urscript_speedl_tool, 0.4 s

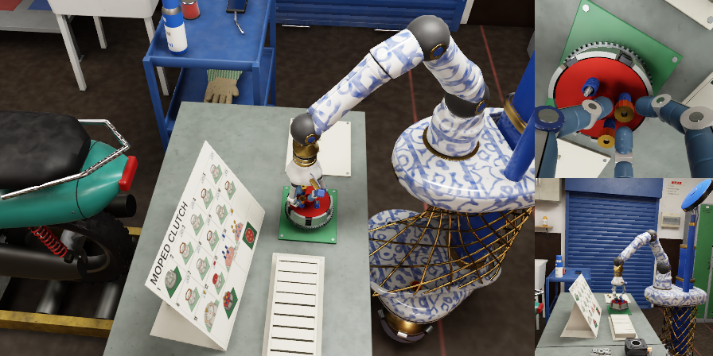R 80 1102 870, 1 100 0, -99 0 13, 26, tips 0 -21 146, 18 10 146, -19 11 146. Base. Camera 1212, -1 76 65, 100 1 0

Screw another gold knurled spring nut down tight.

speedl(in_tool([0.000, 0.001, 0.011, -0.01, -0.01, -1.31]), a=5)
rq_move(207)
set_thumb([0.000, 0.000, 0.000])
set_index([0.000, 0.000, 0.000])
set_middle([0.000, 0.000, 0.000])
set_base([0.000, 0.000, 0.000])
